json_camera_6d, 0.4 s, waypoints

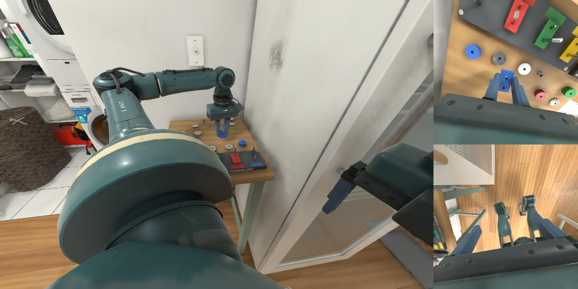R 205 128 182, 0 81 59, 43 53 -73, 110. L 22 -48 592, 0 81 59, -94 21 -28, 25. Base. Head 65 36. Camera 378, 0 -81 -59
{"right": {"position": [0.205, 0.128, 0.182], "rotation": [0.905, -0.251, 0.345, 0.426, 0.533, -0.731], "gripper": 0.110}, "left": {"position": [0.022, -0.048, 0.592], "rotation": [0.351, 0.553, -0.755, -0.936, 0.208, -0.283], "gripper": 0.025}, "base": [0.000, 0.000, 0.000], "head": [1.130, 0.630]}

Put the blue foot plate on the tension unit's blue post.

{"right": {"position": [0.205, 0.128, 0.182], "rotation": [0.905, -0.251, 0.345, 0.426, 0.533, -0.731], "gripper": 0.110}, "left": {"position": [0.042, -0.047, 0.572], "rotation": [0.885, 0.273, -0.376, -0.465, 0.521, -0.716], "gripper": 0.018}, "base": [0.000, 0.000, 0.000], "head": [1.129, 0.630]}
